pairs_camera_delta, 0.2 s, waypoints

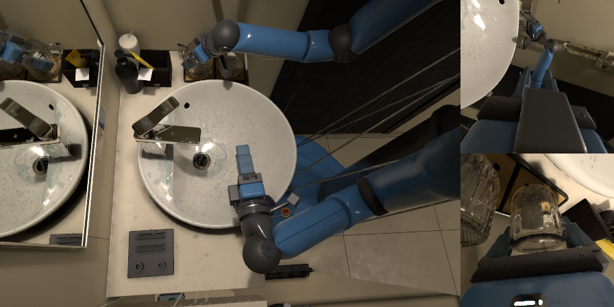R -110 -319 985, -44 -5 89, -66 69 -29, 92. L 28 3 694, -15 -86 49, 1 -50 -87, 28. Camera 909, 8 -32 -95

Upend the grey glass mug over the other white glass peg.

R: position x=+1 y=-3 z=-9 rotation rx=+0.2 ry=+0.4 rz=-0.2 grip=+2 | L: position x=+0 y=+0 z=+0
